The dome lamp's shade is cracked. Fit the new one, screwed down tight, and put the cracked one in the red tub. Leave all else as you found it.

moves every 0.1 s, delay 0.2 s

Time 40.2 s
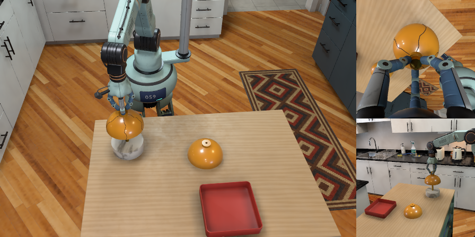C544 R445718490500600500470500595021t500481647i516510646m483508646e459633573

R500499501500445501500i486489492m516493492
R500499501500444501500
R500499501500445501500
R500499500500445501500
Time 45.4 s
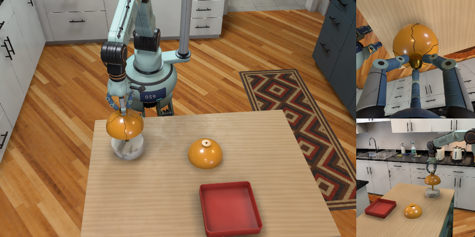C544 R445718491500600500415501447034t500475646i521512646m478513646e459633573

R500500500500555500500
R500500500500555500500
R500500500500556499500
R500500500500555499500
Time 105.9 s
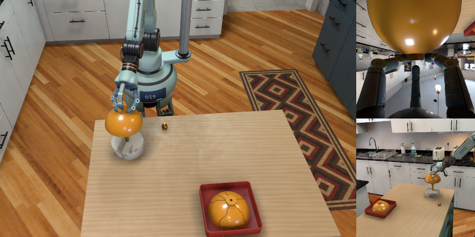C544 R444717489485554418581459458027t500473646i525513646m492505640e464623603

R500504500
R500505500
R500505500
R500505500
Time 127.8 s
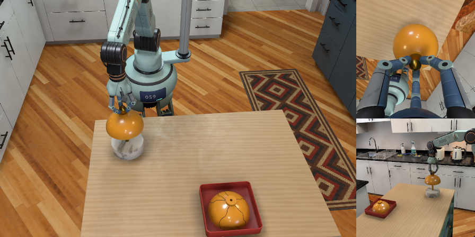C544 R444718490500600500408501538021t500481647i515509646m484510646e459633573

R500500501500555499500
R500500501500554499500
R501499501500540500500
R501499501500526500500i488492493m513486491
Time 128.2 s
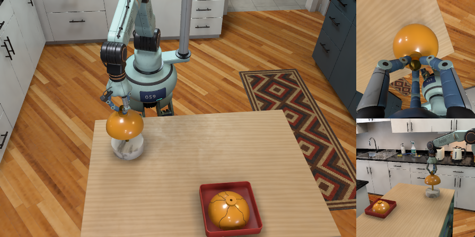C544 R444718491500600499466501594021t500481647i515509645m483510646e459633574

R500500500500513500500
hold
hold
R500500500501496500500t500511495i492494495m511490494
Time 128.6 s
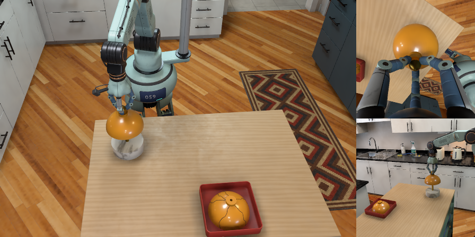C544 R444718491500600499499501600021t500481647i515509645m483510646e459633574

R501499500501492500500t500504499i497498499m504496499
R501499500500482500500t500499500i501500500m499501500
R500500501500471500500t500497500i503501500m498502500
R500500501500458501500t500495499i504502499m496503499
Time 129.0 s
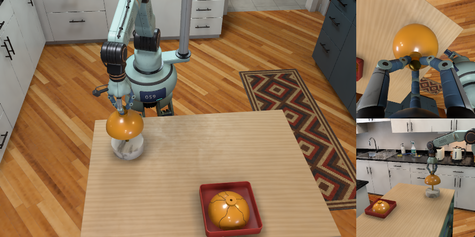C544 R444718491500600500490500599022t500481647i515510646m483510647e459633573

R500500500500449501500i503501500m497502500
R500500500500446501500m498501500
R500500500500445501500t500498500
R500500500500445501500t500499500i502500500
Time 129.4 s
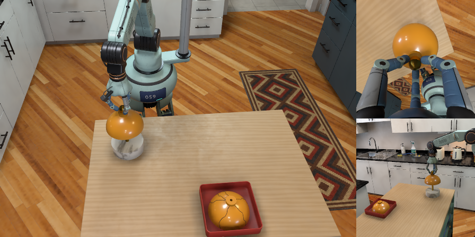C544 R444718491500600500431500572030t500476647i518512645m479512646e459633574

R500500500500445500500i502500500
R500500500500445500500
R500500500500445501500i501501501m499500500
R500500500500445501500i501501501
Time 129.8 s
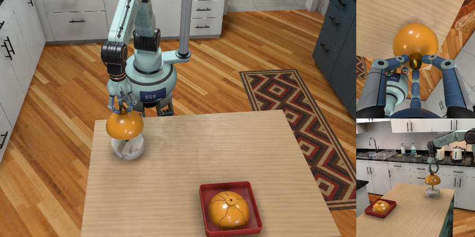C544 R444718491500600500400500497032t500475646i520512646m479512646e459633574

R500500500500445501500
R500500500500444501500
R500500500500445501500
R500500500501445501500
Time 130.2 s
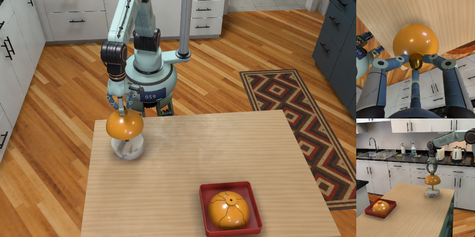C544 R444718491500600500435500424034t500475646i521513647m479512646e459633574

R500500500501445501500
R500500499500445500500
R500500500500445500500
R500500500500444501500
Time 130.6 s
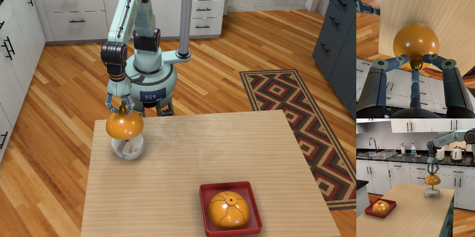C544 R444718491500600500513500401034t500475646i521513647m478512646e459633573

R500500500500444501500
R500500500500445501500
R500500500500445501500
R500500500500444501500
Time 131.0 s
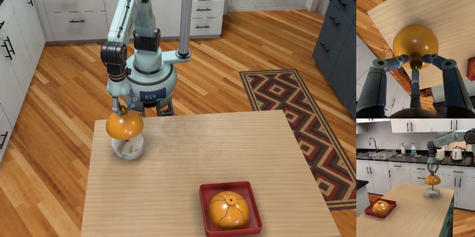C544 R444718491500600500582500443034t500475646i521513647m478512646e459633573

R500500500500444501500
R500500500500446501500
R500500500500445501500
R500500500500445501500
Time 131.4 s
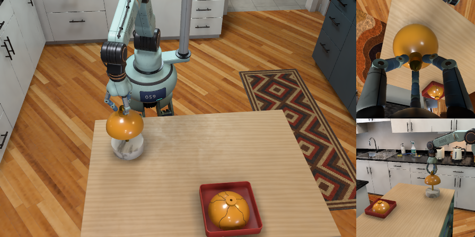C544 R444718491500600500597500523034t500475646i521513647m478512646e459633573

R500500500500447501500
R500500500500460500500
R500500500500475500500
R500500500500488500500
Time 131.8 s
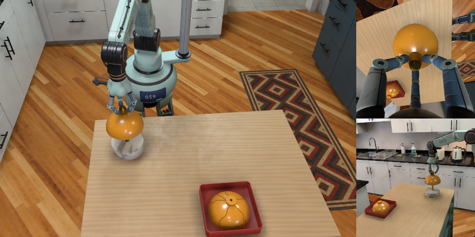C544 R444718491500600500552500585034t500475646i521513647m478512646e459633573

R500500500500496500500
hold
hold
R500500500500502500500t500505500i496497500m504498500
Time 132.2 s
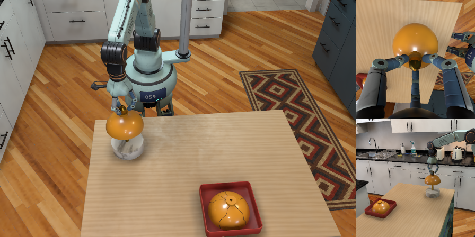C544 R444718491500600500538500593034t500475646i521513647m478512646e459633573

R500500500500504500500
R501500500500506500500t500505500i495497500
R501500500500508500500t500505500i495497500m504498500
R500500500500516500500t500500499i495497500m504498500
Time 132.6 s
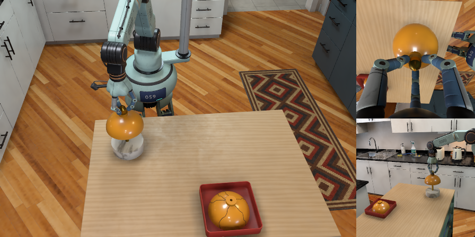C544 R444718491500600500541500591027t500479647i519511647m481510646e459633573

R500500500500526500500t500499500i499500500m501499501
R500500500500539499500t500506497i493497496m505496497
R500500499500550499500t500511496i488494493m510492494
R499501499500555499500t500512495i488493493m511491493
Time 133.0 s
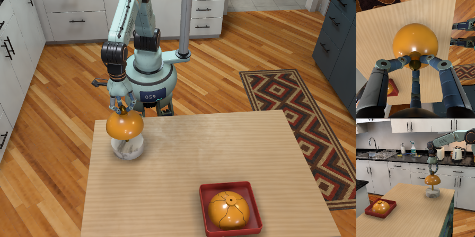C544 R445718491500600500567500574024t500478647i517509648m483511647e459633573

R499500500500555500500t500512495i487492493m512490492
R500500500500555500500t500512495i486491492m513488492
R499500500500555499500t500512495i485490492m514487491
R499499500500556499500
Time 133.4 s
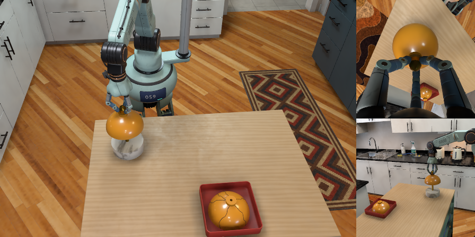C544 R445718491500600500600500502021t500481646i515509646m484511646e459633573

R499500500500556499500
R499500500500556499500
R499500500500555499500
R499500501500555499500
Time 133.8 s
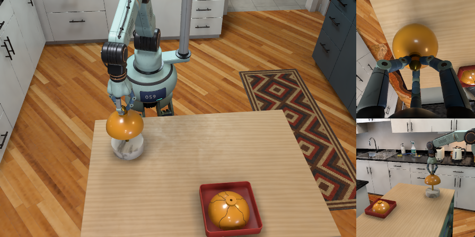C544 R445718491500600500568500427021t500481646i514509646m484511646e459633573

R499500501500556499500
R499500501500556499500
R499500501500556499500
R499500501500555500500
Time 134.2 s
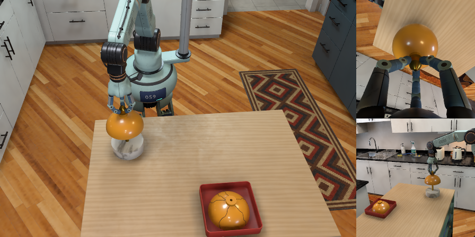C544 R445718490500600500491500400021t500481646i515510646m484511646e459633573

R499500501500555500500i486489491m513486491
R499500502500555499500
R500500502500555499500
R500500502500555499500
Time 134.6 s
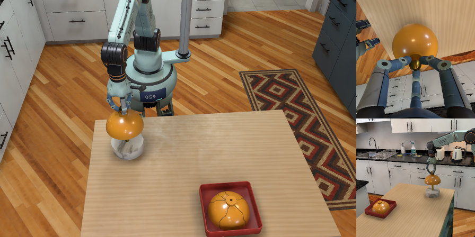C544 R444718490500600500420500440021t500481646i515509646m484510646e459633573

R500500501500556499500
R500500501500556499500
R501500501500555500500
R501500501500555500500
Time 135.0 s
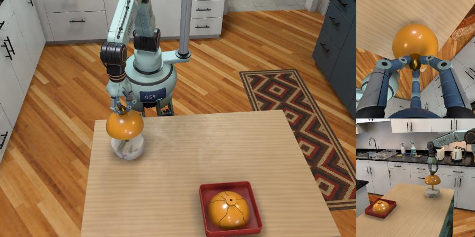C544 R444718490501600500402501519021t500481646i515508646m484510646e459633573

R501500501500555499500
R501500501500555499500
R501500500500553499500
R501500500500540500500i486491492m512486491
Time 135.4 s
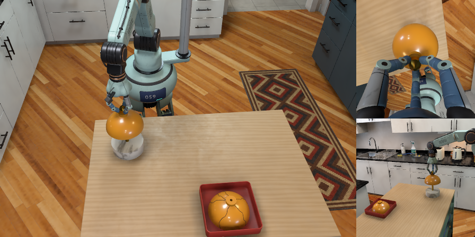C544 R444718491500600500447500585021t500480646i515508646m484510646e459633573

R501500500500525500500
R501500499500513500500t500511495i489493494m510488493
Rt500512495i488491493m512487492
Rt500514494i487490492m513486491
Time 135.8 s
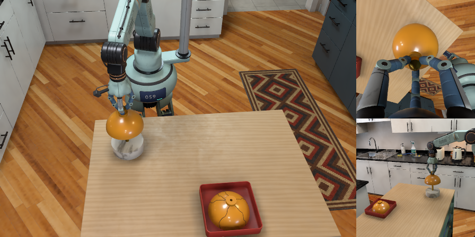C544 R444718491500600500497500600021t500480646i515509646m484509646e459633574

hold
Rt500510496i490493495m510491494
R500499500500497500500t500503498i497497498m503496498
R500499500500492500500t500499500i501501500m499500500
R501500499500481500500t500497500i503502500m497501500
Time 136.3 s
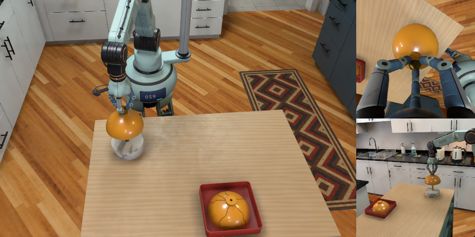C544 R444718491500600500499500600021t500480646i515509646m484510646e459633574

R501500499500470500500t500496500i504502500m497502500
R500500500500458501500
R499500500500449501500
R500500500500445501500i503500500
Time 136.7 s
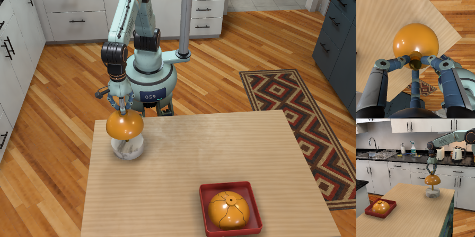C544 R445718491500600500465500594029t500477646i518512647m481511646e459633574

R500500500500445501500i502501500m499501500
R500500500500445501500i502501500
R500500500500445501500
R500500500501445501500
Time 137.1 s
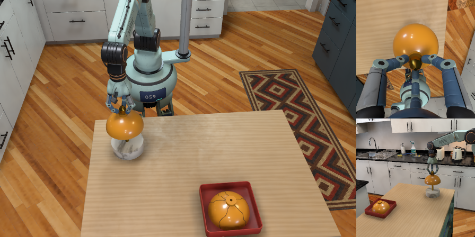C544 R444718491500600499408500538032t500475646i520512646m479512646e459633574

R500500500501444501500
R500500500500445500500
R500500500500445500500
R500500500500445501500
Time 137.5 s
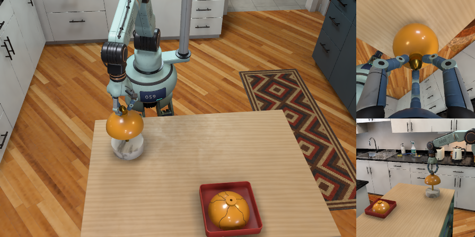C544 R444718491500600500410500457033t500475646i521513646m479512646e459633573

R500500500500445501500
R500500500500445501500
R500500500500444501500
R500500500500444501500
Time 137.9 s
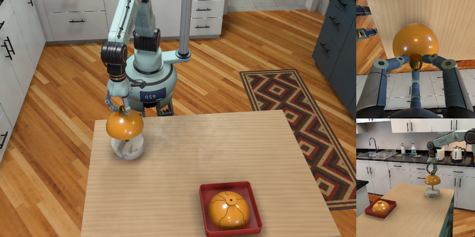C544 R444718491500600500471500404033t500475646i521513646m479512646e459633573

R500500500500445501500
R500500500501445501500
R500500500501445501500
R500500500500444501500
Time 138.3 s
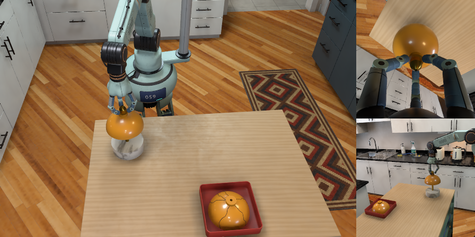C544 R444718491500600500551500414033t500475646i521513646m479512646e459633573

R500500500500445501500
R500500500500444501500
R500500500500444501500
R500500500500445501500
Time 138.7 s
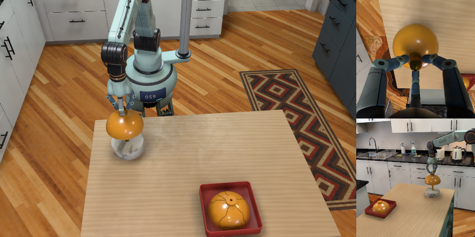C544 R444718491500600500598500481033t500475646i521513646m479512646e459633573

R500500500500445501500
R500500500500445501500
R500500500500447501500
R500500500500459500500
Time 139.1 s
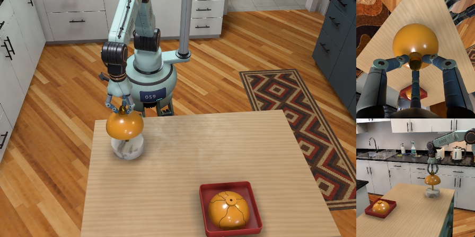C544 R444718491499600500580500560033t500475646i521513646m479512646e459633573

R500500500500475500500
R500500500500488500500
R500500500
hold
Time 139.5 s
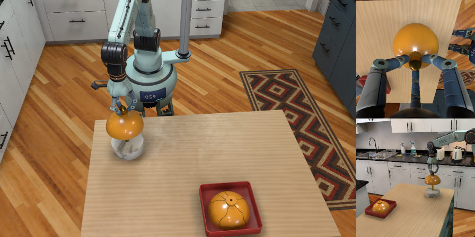C544 R444718491500600500539500592033t500475646i521513646m479512646e459633573

hold
R500500500500502500500t500505500i496497500m503498500
R500500500500504500500
R500500500500505500500m503498500
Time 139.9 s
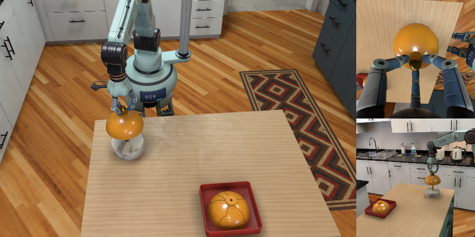C544 R444718491500600500538500592033t500475646i521513646m479512646e459633573

R500500500500508500500t500500501i496498500m504498500
R500500500500516500500t500499500i496498500
R500500500500526500500i499500500m501499500
R500500500500540499500t500506498i494497497m505497498
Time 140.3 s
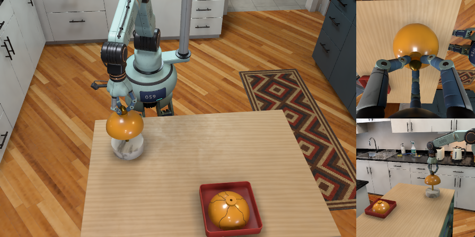C544 R444718491500600500548500588025t500479647i517510647m482510646e459633573

R500500499500550499500t500511495i488494493m511492494
R500500499500554499500t500515494i484491491m515489491
R500500500500555499500t500513494m515489491
R500500500500555499500
